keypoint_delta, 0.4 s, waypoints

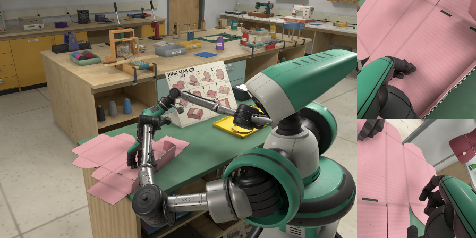R -138 671 1273, -22 97 10, -87 -15 -48, 29, tips 16 16 107, 16 77 107, 6 44 74, -10 40 66, -22 39 59. L -124 699 1032, 21 96 -21, 66 -29 -69, 96, tips 15 14 122, 21 -107 124, 4 -110 125, -12 -108 121, -28 -106 101. Base. Camera 734, 0 43 90, 100 0 0

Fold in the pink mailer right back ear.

R476530531519495522506501528t500500500i500500500m500500500r500500500l500500500 L495517502510489492513503488t500499500i500500500m500496501r500500500l500500500 B500500500
